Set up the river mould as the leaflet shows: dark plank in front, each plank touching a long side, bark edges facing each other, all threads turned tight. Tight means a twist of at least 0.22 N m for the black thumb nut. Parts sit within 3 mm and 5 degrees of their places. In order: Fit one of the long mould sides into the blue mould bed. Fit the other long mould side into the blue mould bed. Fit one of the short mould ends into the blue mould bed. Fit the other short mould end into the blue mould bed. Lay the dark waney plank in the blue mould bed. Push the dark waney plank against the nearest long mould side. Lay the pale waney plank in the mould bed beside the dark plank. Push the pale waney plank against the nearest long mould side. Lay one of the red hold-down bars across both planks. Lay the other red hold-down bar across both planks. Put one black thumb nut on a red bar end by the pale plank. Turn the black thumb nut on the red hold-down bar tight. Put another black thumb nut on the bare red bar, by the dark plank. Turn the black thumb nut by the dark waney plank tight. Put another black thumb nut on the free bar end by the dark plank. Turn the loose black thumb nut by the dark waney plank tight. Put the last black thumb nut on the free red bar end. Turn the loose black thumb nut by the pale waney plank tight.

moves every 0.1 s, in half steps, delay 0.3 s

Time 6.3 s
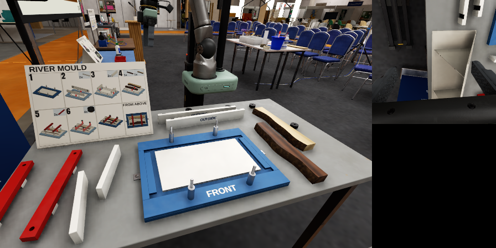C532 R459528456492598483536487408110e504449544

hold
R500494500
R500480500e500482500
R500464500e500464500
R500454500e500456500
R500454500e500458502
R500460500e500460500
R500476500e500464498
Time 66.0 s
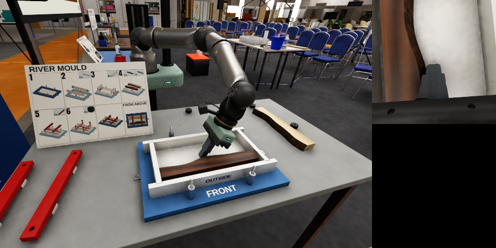C532 R516597357457590488473500596000e520519448

R507502479
hold
R501500496
hold
hold
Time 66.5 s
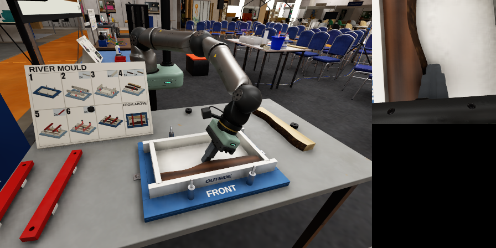C532 R517597352457590488473499596000e516522442

R498490502
R498478510
R502464512498498500500
R512458510498494500500e516478526
R531464520500484500500
R552474535500474500500
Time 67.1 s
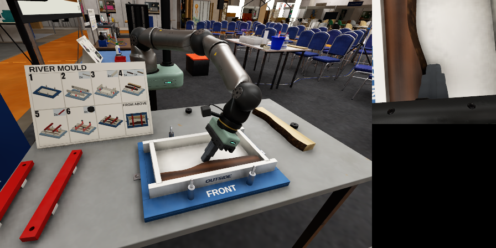C532 R517593353457590488472500596000e518518445

R567482544500466500500
R576492549502462500540
R579496551500462500540
R579498551500460500540
R581498552500460500539
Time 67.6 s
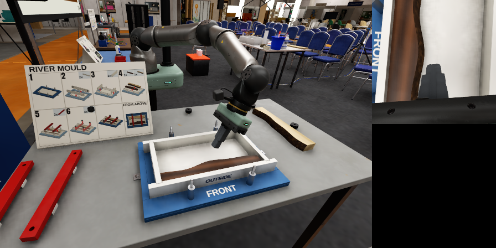C532 R529586361461590479452500588000e526511459

R581500550500462500500e519490556
R581500550502462500500e516494550
R581500550502460500500
R579500551502460498500
R579502553500462498500
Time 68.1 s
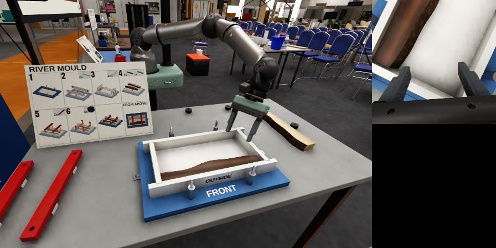C532 R551585375472590466423500564070e531507475

R579500553500462500500
R581500552500460500500
R581500552502460500500
R581500552502462500500
R579500553502462500500e504504524
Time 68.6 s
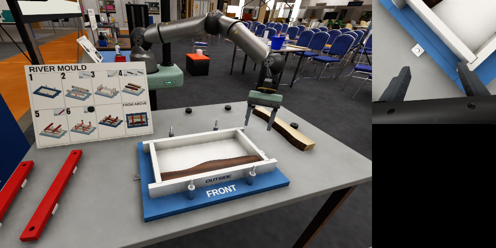C532 R574585390487590459405500531070e533503485

R579502555500462500500
R577504553500462500500
R574508549502464500500
R565512545502468498500
R554518538500474498500
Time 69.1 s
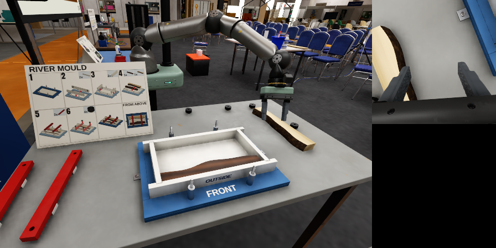C532 R596586404502591458400499494070e534504491

R534522523500482500500
R516526510
R504518501
hold
hold
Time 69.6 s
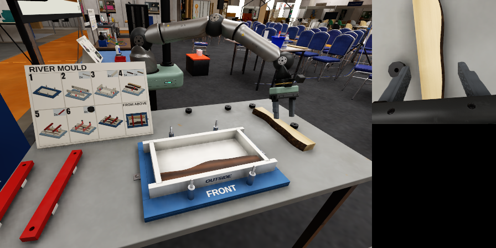C532 R610590414512591460405500470070e535509491

hold
hold
R500520500
R500542500
R500554500
R500548500
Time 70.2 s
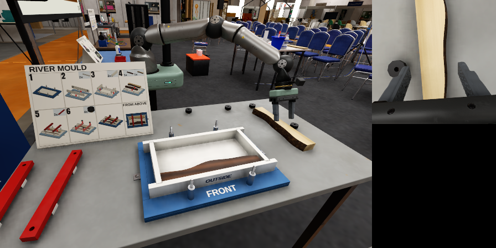C532 R610592414512591460404500470070e535510490

R500528500
R500510500
hold
R500500500500498500460
R500500500500498500460
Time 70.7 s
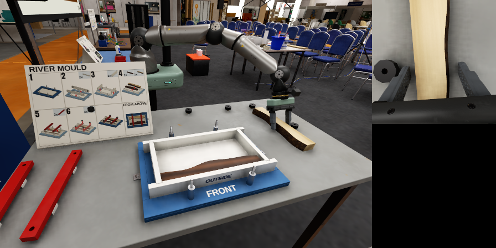C532 R610603414512591460404500470070e536516489

R500500500500500500460
R500500500500500500490
R500500500500500500490
R500500500500500500490
hold
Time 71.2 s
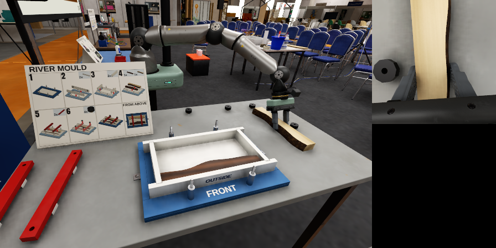C532 R610603414512591460405500470046e536516489

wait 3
R500478500
R500452500
R495416497500498500500
R485398492500492500500e488426514
R464400479500482500500
R443420468500472500500
R425448461502466500500
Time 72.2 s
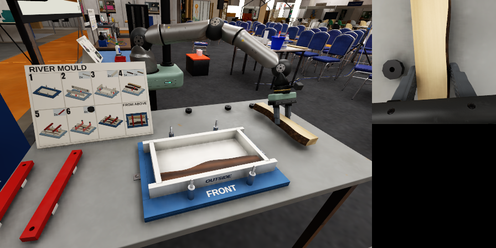C532 R609590413513591460405500468046e534505491

R419470460500462500500
R419486458500460500500
R417492458500460502500
R414496456500460502500
R415498458500460500500
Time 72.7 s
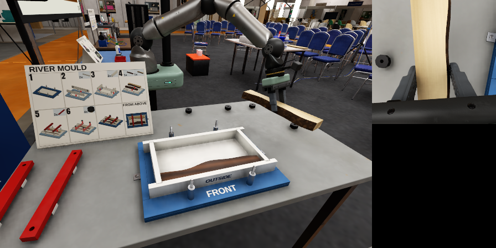C532 R591575404525591466420500441046e521477481

R414498456500458500500
R415496458502458500500e419472417
R415498458502458500500
R415500458500458500500
R414498456500460500500
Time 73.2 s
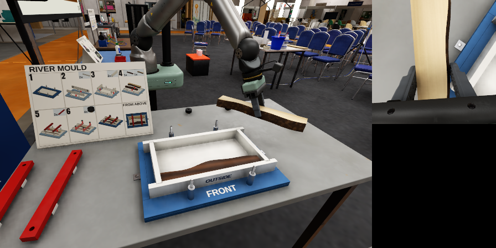C532 R568574392536591478449500414046e499465458

R415498458500460500500
R415500458500460500500
R413502459500460500500
R415506458500460500500e449518455
R419512462500462500500
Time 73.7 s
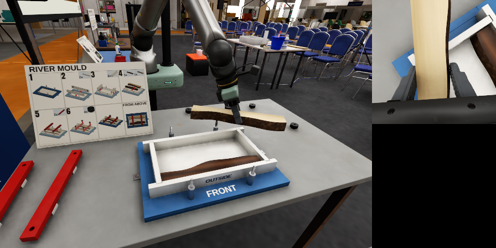C532 R544574381541591494486500401046e479464440

R428528464500466500500
R437538469500472500500
R461544482500484500500
R483542493500494500500
R496526499
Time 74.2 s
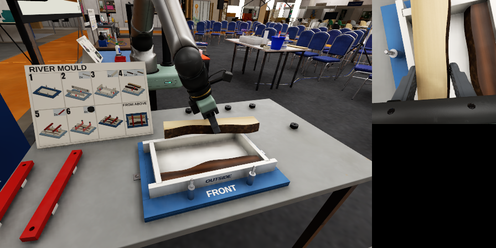C532 R523579370541591509522500402046e466472428

hold
hold
hold
hold
R500502500500498500500
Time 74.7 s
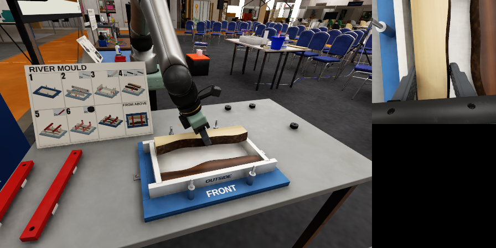C532 R519586369540591512527500404046e465476425

R502506500
R502508500
R500508500
R498510500
R498510500
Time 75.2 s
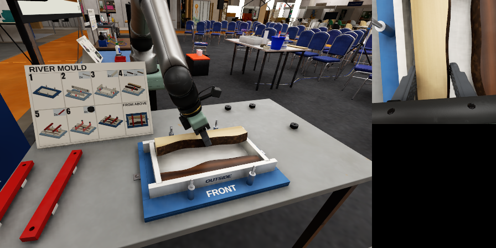C532 R519588368540591512528500404046e466477424

R500510500
R500510500
R500512500
R500510502
R498510502
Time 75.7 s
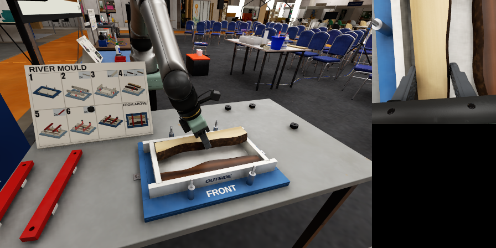C532 R519590368541591512528500404046e465478423

R498510500
R498512500
R502510500
R500510500
R500508500
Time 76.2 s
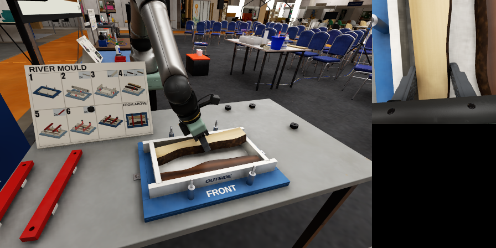C532 R519594369540591512528500404046e466480422

R500508500
R500510500
R500510500
R500510500
R500506500
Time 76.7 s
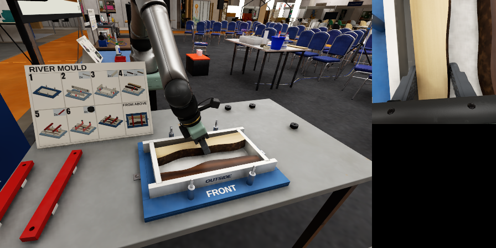C532 R519597369539591512528500404046e466482421

R500506500502500498500
hold
hold
R500504502500500502510
R500504502502500502507
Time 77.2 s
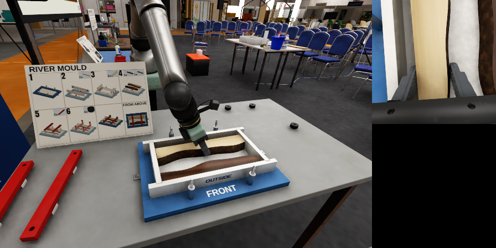C532 R519597368541591511528500404046e466483421

R500502500
hold
hold
hold
hold
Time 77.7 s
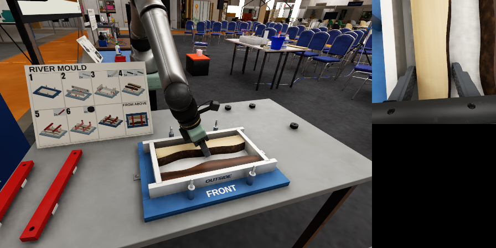C532 R519598369540591512528501404053e466483421

hold
R500482500
R500466500e504476516
R500458498
R503460493
R506476473
R513492453500500500461
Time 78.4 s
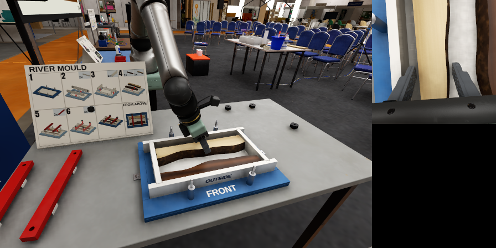C532 R519592368540591512528500404053e466479423

R515502451500500500500
R512502462
R507500479
hold
hold
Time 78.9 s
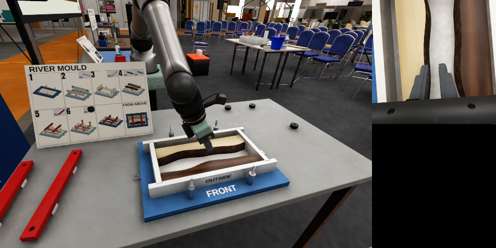C532 R522589358540591512528501404014e468485420

R500500500500500500486
hold
hold
hold
hold
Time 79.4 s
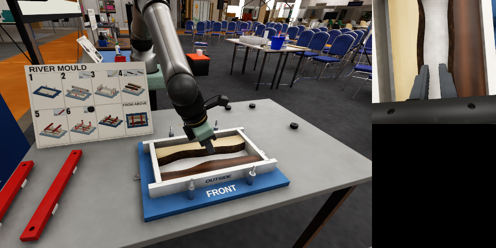C532 R522589357540591512528501404014e469486420

hold
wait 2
R500502500
R500518500
R500534502
R499536506
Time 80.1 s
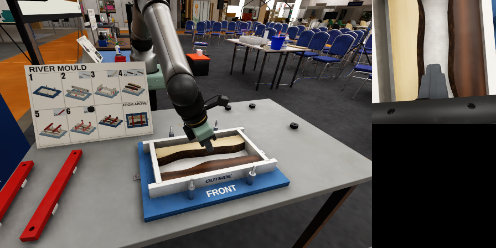C532 R522589358540591512528501404000e469486420

R496530515
R493518521
R491506524
R491498524
R493500523
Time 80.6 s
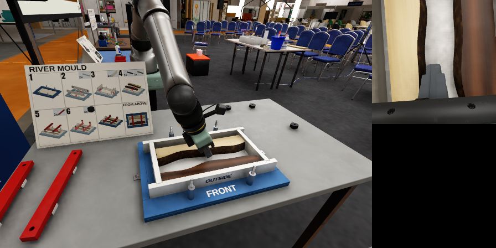C532 R521597360540591512528501404000e468489419

R493500523500500500500
R495500521
R496500513
hold
hold
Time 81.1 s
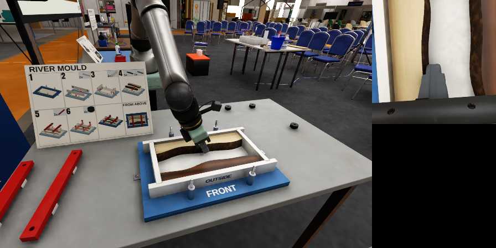C532 R520597366540591511528500404000e466484421

R502488500
R501476492
R496462488500502500500
R482458489500506500500e496474513
R455464481502516500500
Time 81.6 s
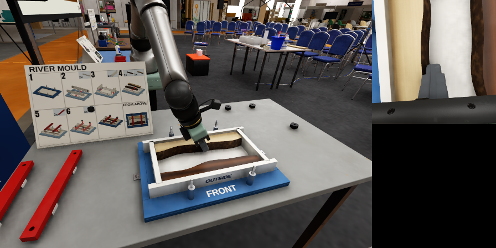C532 R520594365540591512528500404000e466483421

R429476470502526500500
R409486463500530498500
R403492462500534498540
R399496459500534500540
R399498459500534500540
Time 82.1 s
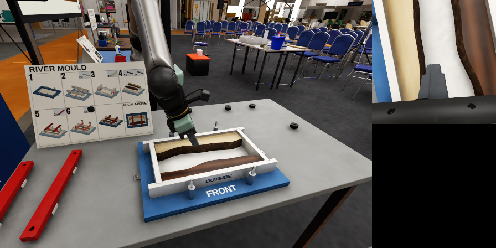C532 R505586359542591504510500401000e459476423

R399500459500536498526e459498498
R399500459500534498500
R399500459500534500500
R399500461500536500500
R399502461500534500500
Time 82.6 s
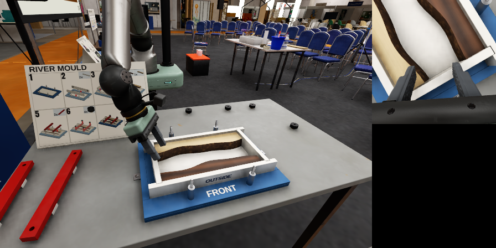C532 R477585348542590490477500403054e446474423

R399500459500534498500
R399500459498534498500
R397500459498534500500
R399500459500536500500e476518491
R399500459500536500500e478520491
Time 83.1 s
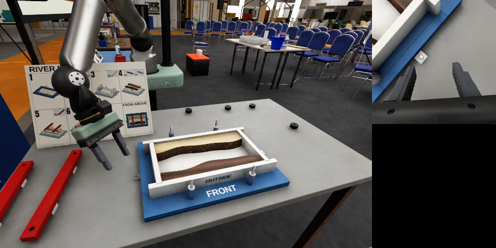C532 R449585337538590477447500415054e435477421

R397500461498534500500e472524490
R395500461498534500500e470528490
R397500461498534498500e472532488
R399500461498534500500e472536488
R401504460498534500500e472542488
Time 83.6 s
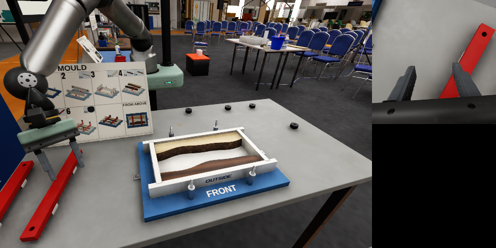C532 R420585326528589465422500438054e427484418

R403506464498532500500
R412510467498530500500
R425516473498526500500
R453524483500516500500
R476526491500508500500
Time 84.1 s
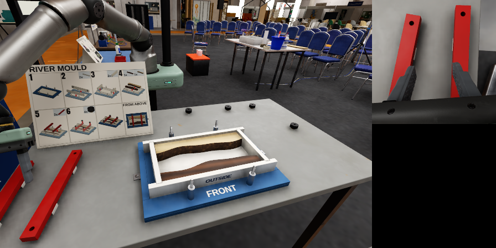C532 R394587316516589457407500464054e419496415

R493516497
R500506500
hold
hold
R500522498
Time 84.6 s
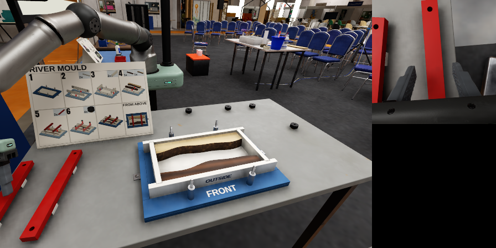C532 R387591313513589456404500472054e416503413

R500544498
R500554498
R500546500
R500530502
hold
hold
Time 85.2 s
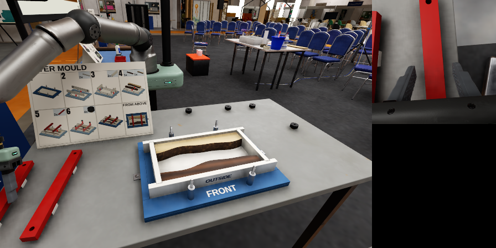C532 R387600313513589456404500472054e415510412

R500498500500500500460
R500500500500500500460
R500500500500500500460
R500500500500500500471
hold
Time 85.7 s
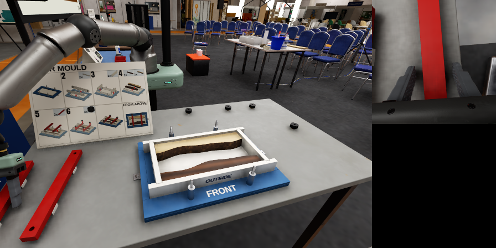C532 R387603313513589456404500472036e415511412

hold
R500484500
R504468499
R521464505
R541470514
R570472524
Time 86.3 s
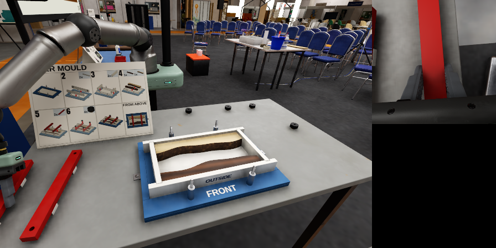C532 R387599313513589456404500472030e415508412

R596472530e563420513
R608476534e569424516
R611478538e566432520
R611480538
R615480537
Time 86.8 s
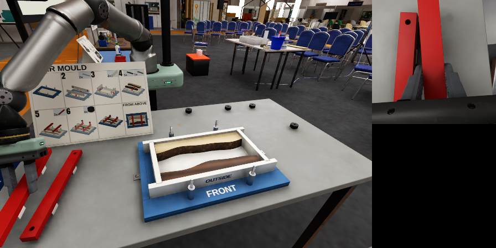C532 R408592319513589455404500472030e428489415

R615482535
R613482535
R611482536
R611482538
R613482537
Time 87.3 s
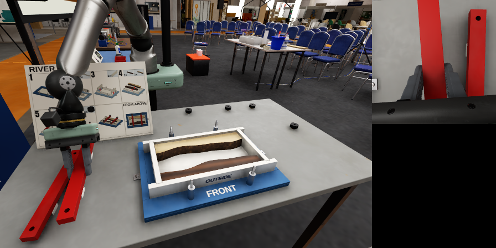C532 R439587330513589456404500472030e445475422

R613482535e582476532
R613482535
R613482535
R606484534
R602486533
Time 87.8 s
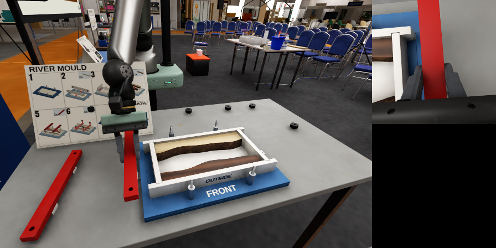C532 R470582340513589456404500472030e465467431

R587490529
R570496522
R542506512
R517514506
R504512501
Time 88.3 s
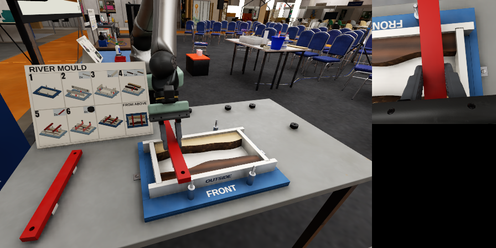C532 R496579348513589456404500472030e483466440

hold
R500500500
hold
hold
hold
R500502500
